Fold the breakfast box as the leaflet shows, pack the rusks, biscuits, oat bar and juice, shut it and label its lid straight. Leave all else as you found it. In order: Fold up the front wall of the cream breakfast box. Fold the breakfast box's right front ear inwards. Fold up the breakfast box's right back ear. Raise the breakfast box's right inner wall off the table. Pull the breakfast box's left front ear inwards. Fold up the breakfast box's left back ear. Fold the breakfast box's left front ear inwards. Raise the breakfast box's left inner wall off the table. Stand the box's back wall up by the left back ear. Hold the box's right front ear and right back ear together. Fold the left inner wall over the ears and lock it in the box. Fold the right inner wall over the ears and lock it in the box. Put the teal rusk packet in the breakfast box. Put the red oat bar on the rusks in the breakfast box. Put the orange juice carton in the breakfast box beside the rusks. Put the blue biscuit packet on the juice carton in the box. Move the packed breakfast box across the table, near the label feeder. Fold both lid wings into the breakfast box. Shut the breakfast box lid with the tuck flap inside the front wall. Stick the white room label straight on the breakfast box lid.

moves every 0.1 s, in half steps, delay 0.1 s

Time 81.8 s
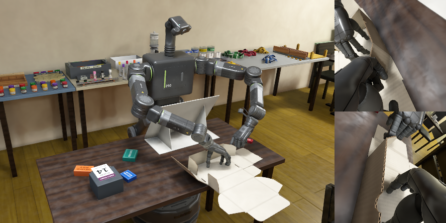C523 R570710588505600495596497528071t511500625i520574626m504597626r488600622l472598606e475636595 L607706623508600505583491555028t516482606i516423608m507455576r489457570l478461560e635625701

Ri501523499 L570434515491488490500m500502498r501502497e515462550
L559436512497494495500e509472537
Rt503498500 L543450506500498498500e505482521
L520472499r500501499e502490508
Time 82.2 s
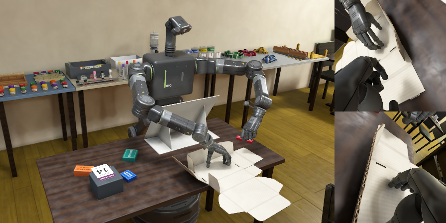C523 R571710589504600494596498529083t511496625i520591626m504598626r488600622l472598606e476636595 L621693625515599498578489562027t516482606i516424608m507456575r490458568l478461560e639618711

L505492497r500501499
Ri500504500 Lr500501499
Lr500501499
L500500498
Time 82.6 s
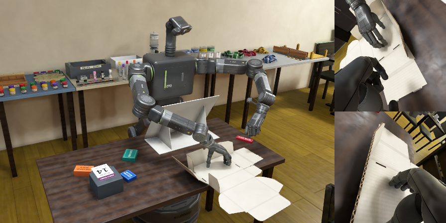C523 R571710589504600494596498529085t511496624i521594626m504598625r488600622l472598606e476636595 L624690625515599498578489562027t516482606i516424608m507456574r490459567l478461560e639617712

Rt504502501i500503500m500499500
Rt504506501i500501500m500498500 L498500499
Rt504507501i500500499 L498502499
Rt504509501i500499500m500498500
Rt504508501m500499500
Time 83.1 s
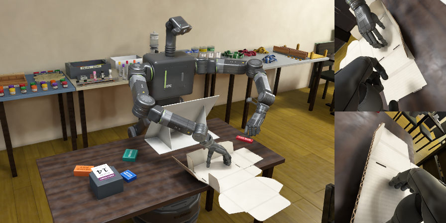C523 R571710589504600494596498529084t511497625i521595626m504597626r488600622l472598606e476636595 L624690625515599498578489562027t516482606i516424608m507456574r490460566l478461560e639617712

Rt504505501i501500500
Rt504503501i500501500m500501500
R490534502t504502501i500502500 L499500494
R490526509t504501501 L496502476495496503500
R492518518503502503500 L493504454489490507500
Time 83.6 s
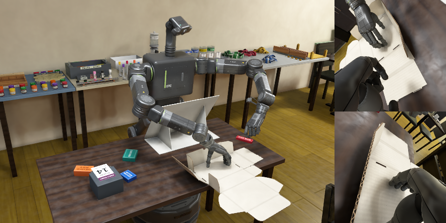C523 R571710589504600494596498529084t511497624i520595626m504597625r488600622l472598606e476636595 L624690625515599498578489562027t516482606i516424608m507456574r490460566l478461560e639617712

R496516532503506503500 L489506431483486513500
R499514544500508502500t505502500i501501499 L485508415479484516500
R500514549500510502500t505505501i501500500m500499500 L488518410479484516500
R500514549500512502500e515476500 L492534413482486511500e477544442
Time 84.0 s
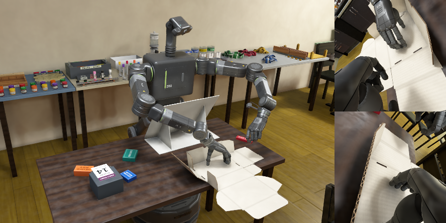C523 R571710594503600494597499525084t511497624i520595626m504598625r488600622l472598606e476634594 L621692611507599488572504570027t516482606i516424608m507456574r490460566l478461560e638621706

R499516546502510501500t504503501i501500500e517476502 L501552421487490507500e471550435
R498518542502508501500t504502500e517484502 L509564430e462556433
R497526530502506501500t504501500i501501499 L513566445496498501500e461556438
R495532520t505501501i501502500m500501501 L510554458
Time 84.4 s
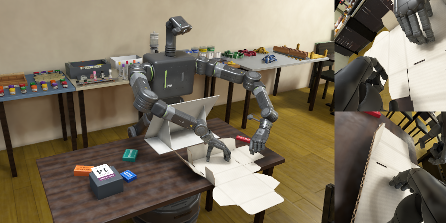C523 R573710601503600495598498519085t510497624i520595626m504597625r488600622l472598606e478628594 L622702595503598481567512573027t516482606i516424608m507456574r490460566l478461560e632631694

R493534512t505501501m500501500 L506532476
R490534511
R490534509501500504500t506501501
hold
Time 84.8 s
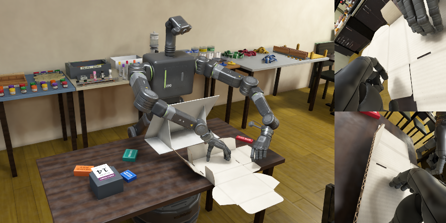C523 R573710602504600494598497518085t508495624i519594626m504598625r488600622l472598606e479628594 L623708591503598481567512573027t516482606i516424608m507456574r490460566l478461560e627637687

hold
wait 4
L500498502
hold
hold
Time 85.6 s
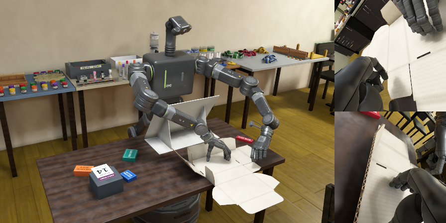C523 R573710602504600494598497518085t508495624i519593626m504598625r488600622l472598606e479628594 L623708591503598480567512573027t516482606i516424608m507456574r490460566l478461560e627637687

hold
R489512507i502505499m500501500
R486492503501498506500t507500501i502506499m500502500r500501500l500503499
R478486477501490504500t507496500i502507499m500503500r500502500l500504498
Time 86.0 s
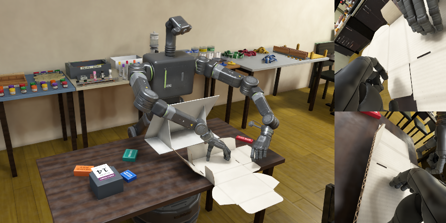C523 R572710603502600494598499518085t510497624i519596626m504598625r488600622l472598606e479627594 L623708591503598481567512573027t516482606i516424608m507456574r490460566l478461560e627637687

R468482446500480500500m500503500r500503500
R457488426500474500500
R457494426500472500500
R467504442500478500500t500499500
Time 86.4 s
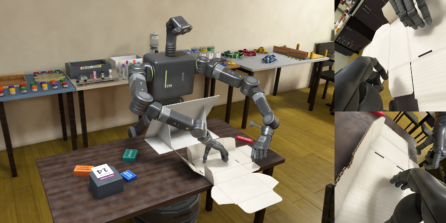C523 R566708592502600495595500531094t515493624i521602625m504602625r488602622l472601604e473630593 L623708591503598480567512573027t516482606i516424608m507456574r490460566l478461560e628637688

R479512466500484500500
R490520486
R497526497
R500528500
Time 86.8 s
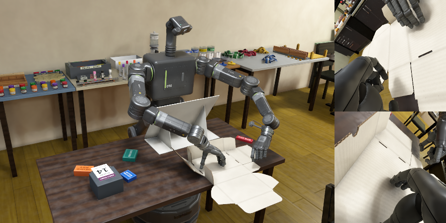C523 R563710585503600495592499540095t515492624i521602625m504602625r488602622l472601604e470636594 L623708591503598480567512573027t516482606i516424608m507456574r490460566l478461560e627637688

R496536501e512516505 L498500500
R494538501
Rt500503501m499502502
Ri500501500m499503502
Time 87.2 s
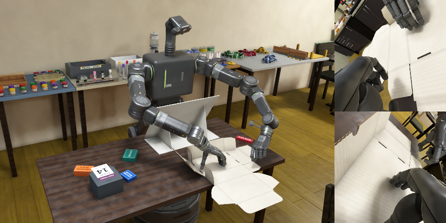C523 R564711586505600495592498539096t515489623i521601625m505600624r488602622l472601604e471637595 L623707591503598480567512573027t516482606i516424608m507456574r490460566l478461560e627637687

Rt500504501i500502500
Rt500505501m499504502
L501508496500502500500
Ri501502499m499505502 L500522494500506500500
Rt500506502i501503499m498505503 L498532492500508500500
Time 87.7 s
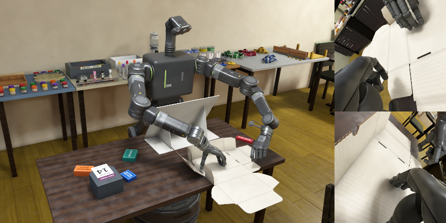C523 R564711585505600495592498540096t515489623i521601626m505600624r488602622l472601604e471637595 L623708591503598480567512573027t516482606i516424608m507456574r490460566l478461560e627637687

Rt500507502 L498530492500506500500
Rt499507502i500504499m498506502 L498524492502504500500
Rt499507502 L500520494
Rt499507502i500501499 L499514494
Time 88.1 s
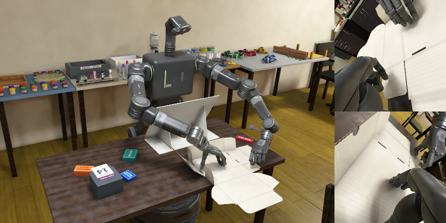C523 R564711585506600495592497540096t515490624i521601626m505600626r488602622l472601604e470638595 L622713590503598480570512570027t516482606i516424608m507456574r490460566l478461560e623642684

Rt499505502m498504501 L494508493
Rt500509502i500496501m499500500 L490504492
Rt500512503i500495502m499499500 L487502491
Rt500510502i500497501 L489502490
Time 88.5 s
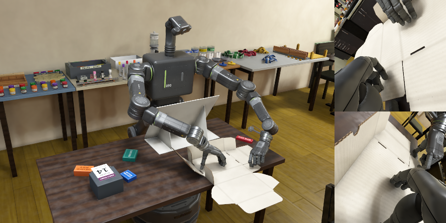C523 R564711585505600495592497539096t515490624i521602625m505600625r488602622l472601604e471638595 L621715590503598481571512570027t516482606i516424608m507456574r490460566l478461560e622643682

Rt500509502 L487502491
Rt500507502i499500500m499500502 L490502492
Rt500509502 L490502492t501499500
Rt500508502
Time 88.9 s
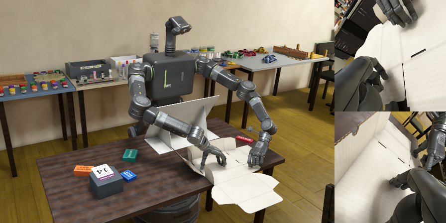C523 R564711586505600495592498540095t515489623i521599626m505599624r488602622l472601604e471637595 L620715589503598481571511570028t515484607i516424608m507456574r490460566l478461560e622643682

Rt500509502 L492504494
Rt500514503i500497500m500500501 Lt502498499
Rt500511503i500498500 L492502494t502497499
Rt500509502i500499500m500501501 L490494492
Rt500508502i500499500 L487482491
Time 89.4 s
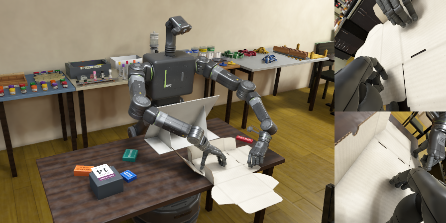C523 R564711586505600495592498539096t515489623i521600626m504599624r488602622l472601604e471637595 L620714589503598481571511570029t515484607i516424608m507456574r490460566l478461560e622643682

L484468487499498502500t502496498
Rt500507502 L478458485e511468501
Rt500506502i500500501m499502502 L468450479500498502500
L459446475502498501500
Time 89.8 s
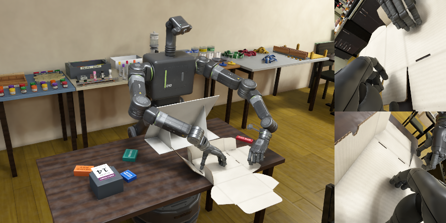C523 R564711585505600495592498539096t516488623i521600625m504599624r488602622l472601604e471637595 L619710588503598480570512570029t515484608i516424608m507456574r490460566l478461560e624639683

Rt499505501i500501500m500503501 L452454473503496503500t504495497
Rt499507502m500503501 L457468476
L481488490
Rt500509502i501499500m500502501 L512502505t503500500
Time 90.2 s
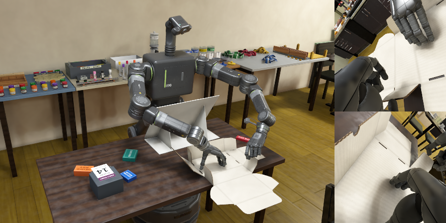C523 R564711585505600495592497539096t515488623i520600626m504599624r488602622l472601604e471637595 L613699584503598481569512572024t516479605i516424608m507456574r490460566l478461560e624632681

Rt500509502 L540518519498500500500t502502501
Rt500508502 L551526522498502500500t500503501
Rt499507502i500499501 L546534519t498503501
Rt499506502 L532534511
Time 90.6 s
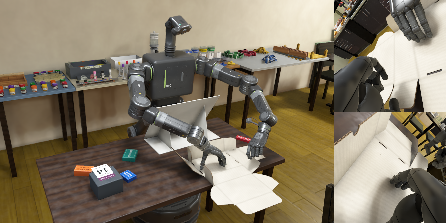C523 R564711585505600495592498539096t516489623i521601625m504599624r488602622l472601604e471637595 L618702587502598481569512571025t519480605i516424608m507456574r490460566l478461560e625635683

Ri501500500 L515526502
Rt500507502
Rt500508502i500499500
Rt499507502
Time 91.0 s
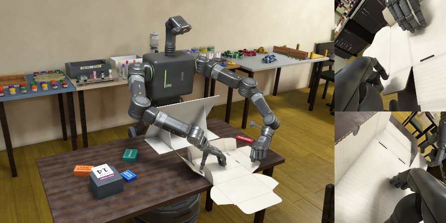C523 R564711585505600495592497539096t516489623i521600626m504599624r488602622l472601604e471637595 L622706588502598481569512571027t517482606i516424608m507456574r490460566l478461560e624638683

Rt499506502i500500501 L502500500
Rt500507502 L501508498
L500520494500502500500
Rt500508502i501499500 L499532490e482516480
Rt500510503m500501502 L499536490500502500500e480518476
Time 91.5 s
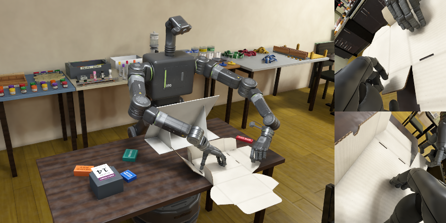C523 R564711585505600495592498539096t515488623i520600626m504599624r488602622l472601604e471637595 L622708588502598481570512571027t517482606i516424608m507456574r490460566l478461560e624639683

Ri500499500 L491530488
Rt500515504i500497501m500500502 L477514481
Rt500519504i500495501m500499502 L466490473502496500500
Rt500517504i500496501m500500502 L463464468502490501500
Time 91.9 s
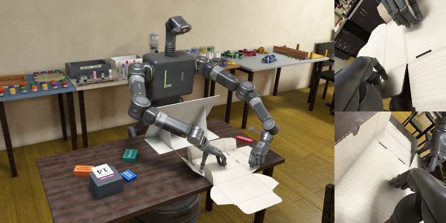C523 R564711585505600495592497539095t516488623i520598626m504598624r488602622l472601604e471637595 L620713586502598481570512570027t517482606i516424608m507456574r490460566l478461560e620642679

Rt500514503i500497500 L462450464503488503500
Rt500511502i500498500m500501501 L459452461503486505500
Rt499508502i500499500 L451466455503486505500t499500500
Rm500502501 L445482452503486505500e472478464
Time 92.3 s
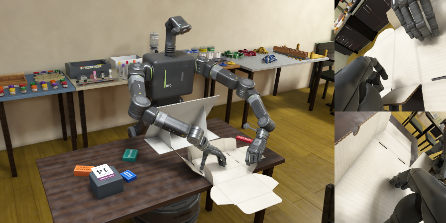C523 R564711585505600495592497539095t515489623i520600626m504599624r488602622l472601604e471637595 L612705580501598483565512575027t517482606i516424608m507456574r490460566l478461560e619637676

Rt500507502i501500500 L442502451503486503500t499500500
Rt500506501 L447520454503486503500
L455536462503486505500
Rt500505501i500501500 L467544469503488505500
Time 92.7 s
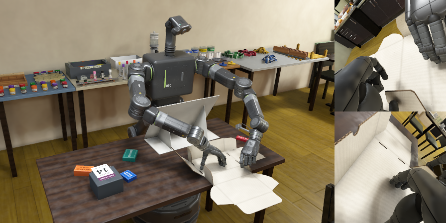C523 R564711585505600495592498539096t516489623i521600626m504599624r488602622l472601604e471637595 L601704571500599485557512581027t516483606i516424608m507456574r490460566l478461560e613635668

Rm500503501 L481536480503492503500
L493520489500496500500
Rt499505502 L506496500500500498500
L516476513499506496500
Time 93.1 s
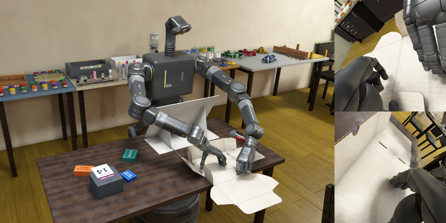C523 R564711585504600495592498539096t516488623i521601626m504599624r488602622l472601604e471637595 L597711567499599487552512585027t516483606i516424608m507456574r490460566l478461560e605640664

L531462525497510497500
L544462536497514497500
Rt499506501 L552470542497514497500e552478541
Rt500507502i500499501m500502502 L555480544497514497500e545484540
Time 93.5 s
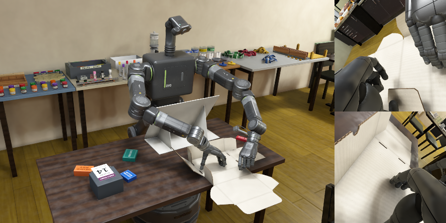C523 R564711585505600495592498539096t515489623i521601626m504599624r488602622l472601604e471637595 L602705571500599485557512581027t516482606i516424608m507456574r490460566l478461560e613636669

Rt500508502 L546470542498510499500
Rt500507502 L530442536500506500500
Rt499506502 L518430545
Ri500501500 L517452568
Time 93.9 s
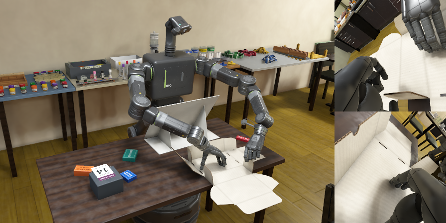C523 R564711585505600495592498539096t516488623i521600626m504599624r488602622l472601604e471637595 L610697579501599483563513577027t516482606i516424608m507456574r490460566l478461560e622631677

Rt499507502 L521478583e554466581
Rt500512503i500498501m500501502 L519490576e542476574
Rt500511503 L513494550e525484551
Rt500509502i500498500 L506502523
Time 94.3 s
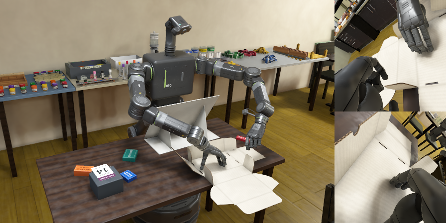C523 R564711585505600495592497539096t515489623i520600626m504599624r488602622l472601604e471637595 L614690593501599483563512577027t516482606i516424608m507456574r490460566l478461560e632623691

Rm500502501
Rt500508502i501500500
Rt500510503
Rt500508503 L500500498
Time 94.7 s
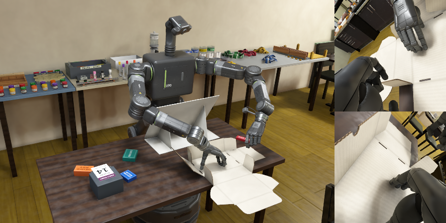C523 R564711585505600495592497539095t515488623i520598626m504598624r488602622l472601604e471637595 L614690596501599483563512577027t516482606i516424608m507456574r490460566l478461560e633623694

Rt500507502i500501500
R493530504t500508502 L504500509501498498500
R498520507t500509503i500499500 L509502529503492495500
R507514513 L514502556504486491500
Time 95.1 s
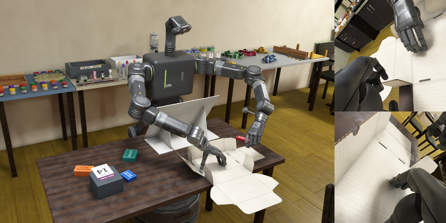C523 R564711585505600495592498539096t515489623i520600626m504599624r488602622l472601604e471637595 L614690597501599484563512577027t516482606i516424608m507456574r490460566l478461560e633623695

R519512520501500504500t500511503m500501502 L516504579507482488500
R527512524t500508502 L517502593509480487500
R529512526499502504500t500506501i501499500m500501501 L516502597509478487500
R529512526t501504501 L516502595509478487500e515478575
